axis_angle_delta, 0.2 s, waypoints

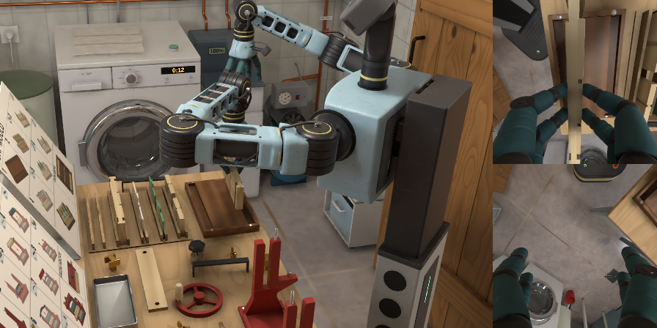R 538 -206 229, 0 0 -100, 0 100 0, 112, tips 19 -66 131, 19 66 131, -19 66 131, -19 -66 131. L 373 88 126, 0 -1 -100, 71 70 -1, 11, tips 19 14 130, 19 -14 131, -19 -14 131, -19 14 130. Base. Camera -449 1347 955, 46 -75 -48, -84 -54 4

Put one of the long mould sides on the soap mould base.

right position: 0.0 0.0 0.0; rotation: 0.23 -0.97 0.02 0.1
left position: -1.7 -1.9 -3.2; rotation: -0.12 0.10 0.99 4.6; gripper: 0.0; thumb: 0.0 -2.1 -1.1; index: 0.0 3.2 -2.1; middle: 0.0 3.3 -2.1; ring: 0.0 -3.1 -1.9
base: 0.0 0.0 0.0
